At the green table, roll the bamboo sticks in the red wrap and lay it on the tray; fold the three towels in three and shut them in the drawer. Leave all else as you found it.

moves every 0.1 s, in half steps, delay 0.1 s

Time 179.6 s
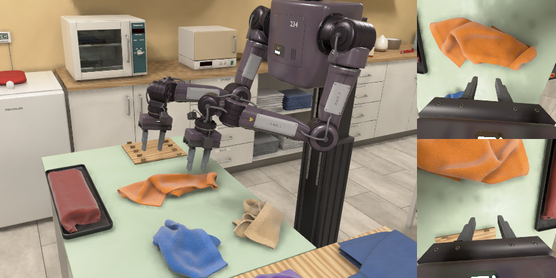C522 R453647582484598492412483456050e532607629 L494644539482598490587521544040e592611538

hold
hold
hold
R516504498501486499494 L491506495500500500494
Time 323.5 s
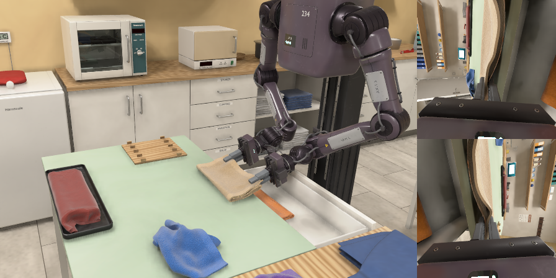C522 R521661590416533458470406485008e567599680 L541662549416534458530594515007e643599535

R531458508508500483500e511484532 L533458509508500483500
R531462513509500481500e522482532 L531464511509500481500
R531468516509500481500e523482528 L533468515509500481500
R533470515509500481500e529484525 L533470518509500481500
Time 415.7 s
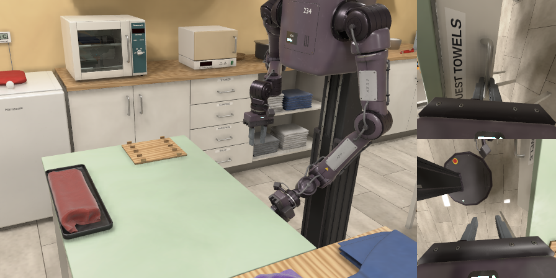C522 R552652612500600500411500455040e579585695 L548698540422548461543588522010e631602539

L494496494
L498496496
L503500500499500501500
hold
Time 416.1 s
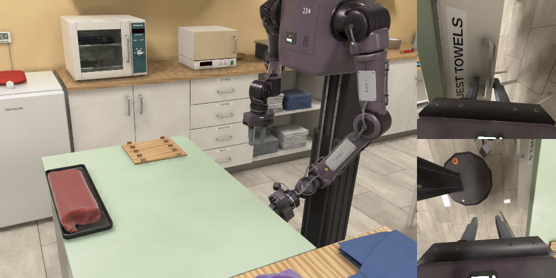C522 R552652612500600500411500455040e579585695 L548697539421547461542588521033e631602540

hold
L506496503
L522486512
L539478520
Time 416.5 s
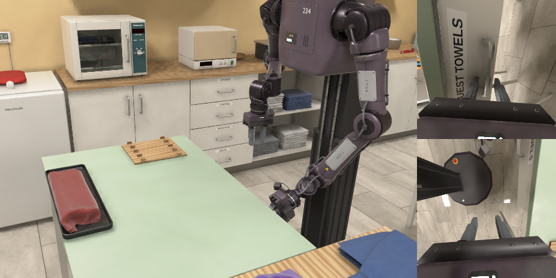C522 R552652612500600500411500455040e579585695 L549697540421547460542588521033e631602540

L547474523
L547472523501500499500
L546470519505500491500
L543468516508500483500e541476451
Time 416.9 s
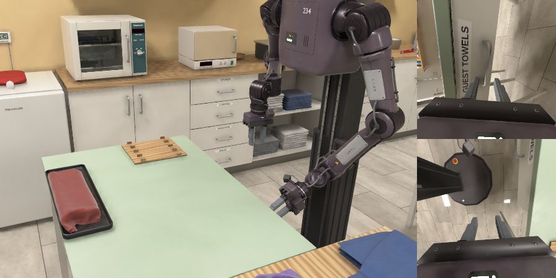C522 R552652612500600500411500455040e579585695 L559691545422549461544587522033e639599538

L541468517509500479500e538474448
L541468517511500477500
L541468517512500478500
L540466516512500478500
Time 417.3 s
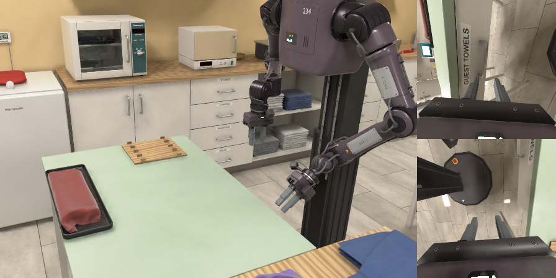C522 R552652612500600500411500455040e579585695 L568684548431564466557577528033e648594527

L533460515512500476500
L527456512513500474500
L524452509513500474500
L526452508512500473500
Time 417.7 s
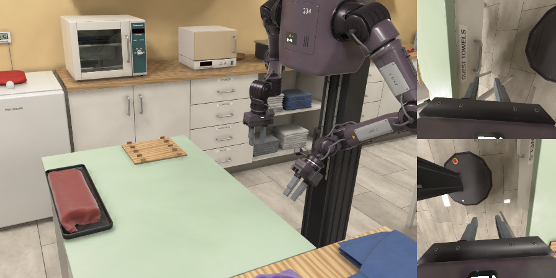C522 R552652612500600500411500455040e579585695 L576675551445579473571561535033e655587519

L526452508512500473500
L523454508512500476500
L514472505508500486500
hold
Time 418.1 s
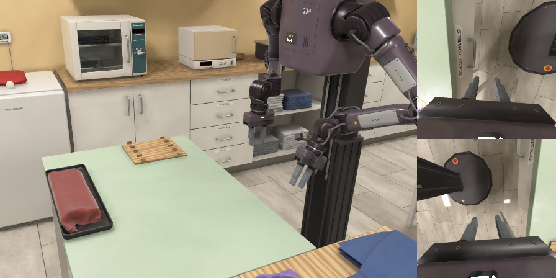C522 R552652612500600500411500455040e579585695 L581665553461590481581543540033e658581513

L500500500
L500500500500500500500
hold
hold
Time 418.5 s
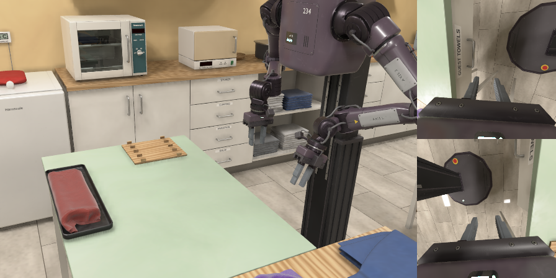C522 R552652612500600500411500455040e579585695 L581665553462591481581542540033e658581512

hold
hold
hold
hold
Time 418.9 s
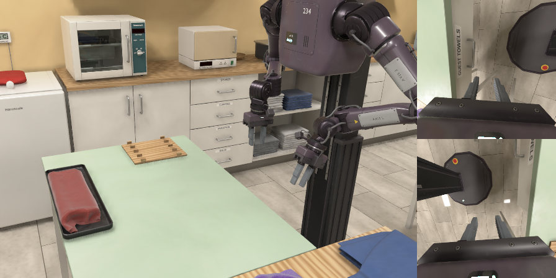C522 R552652612500600500411500455040e579585695 L581665553462591481581542540033e658581512

done
